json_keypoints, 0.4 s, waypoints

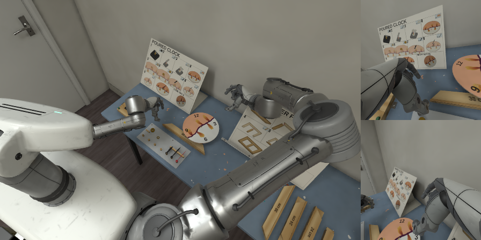R 703 -170 275, -9 59 -80, 92 36 17, 42, tips 12 11 130, 16 91 132, 6 47 80, -11 44 72. L 595 132 110, 9 -28 -96, -95 -32 0, 42, tips 13 -11 130, 16 -91 132, 7 -47 80, -11 -44 71. Base. Camera 65 -276 1004, 50 27 -82, 47 -88 -1
{"right": {"points": [713.8, -241.7, 370.5, 674.8, -181.6, 269.4, 731.8, -159.1, 279.9], "thumb": [12.4, 10.6, 130.5], "index": [16.3, 91.2, 131.9], "middle": [6.3, 46.7, 80.5], "ring": [-11.0, 43.6, 71.7]}, "left": {"points": [583.6, 165.4, 225.2, 565.3, 122.6, 110.4, 623.9, 142.1, 110.4], "thumb": [12.5, -11.3, 130.1], "index": [16.1, -91.3, 131.7], "middle": [7.2, -47.4, 79.8], "ring": [-11.0, -43.7, 71.1]}, "base": [0.0, 0.0, 0.000]}

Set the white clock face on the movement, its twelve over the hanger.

{"right": {"points": [736.4, -202.0, 257.7, 692.5, -193.3, 142.0, 744.8, -158.4, 141.9], "thumb": [12.2, 10.5, 130.4], "index": [16.2, 90.9, 131.1], "middle": [6.3, 46.6, 80.5], "ring": [-11.0, 43.6, 71.8]}, "left": {"points": [575.3, 48.1, 227.6, 565.9, 5.5, 111.6, 618.3, 39.3, 111.6], "thumb": [12.1, -10.8, 129.3], "index": [16.2, -91.2, 131.1], "middle": [7.2, -47.4, 79.9], "ring": [-11.0, -43.8, 70.4]}, "base": [0.1, 0.2, 0.000]}
